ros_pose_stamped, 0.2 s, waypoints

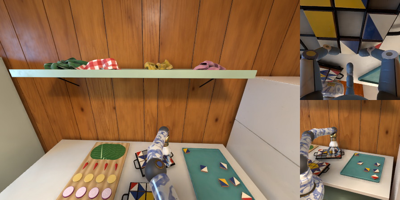R 622 60 40, -23 -7 -97, -7 -99 9, 45, tips 0 -36 136, 27 17 134, -21 12 131. Base. Camera 33 154 768, 93 3 -35, 4 -100 0
pose: {position: {x: 0.6224, y: 0.0596, z: 0.0399}, orientation: {x: 0.992, y: -0.040, z: -0.116, w: 0.041}}
gripper: {position: 0.0448}
thumb: {thumb_x: 0.0000, thumb_y: -0.0361, thumb_z: 0.1362}
index: {index_x: 0.0268, index_y: 0.0165, index_z: 0.1341}
middle: {middle_x: -0.0206, middle_y: 0.0117, middle_z: 0.1310}
base: {forward: 0.0000, left: 0.0000, turn_left: 0.000}

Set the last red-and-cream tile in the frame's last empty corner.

pose: {position: {x: 0.6209, y: 0.0560, z: 0.0486}, orientation: {x: 0.992, y: -0.040, z: -0.116, w: 0.041}}
gripper: {position: 0.0608}
thumb: {thumb_x: 0.0000, thumb_y: -0.0398, thumb_z: 0.1415}
index: {index_x: 0.0334, index_y: 0.0193, index_z: 0.1400}
middle: {middle_x: -0.0320, middle_y: 0.0184, middle_z: 0.1388}
base: {forward: 0.0001, left: 0.0001, turn_left: 0.000}
